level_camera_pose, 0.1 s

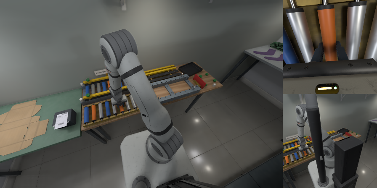R -175 718 421, 0 100 0, 94 0 33, 31. Base. Camera 740, 0 79 61, 100 0 0
R456680355500600500594500533031 B500500500

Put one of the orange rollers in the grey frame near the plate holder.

R456678355500600500594500533024
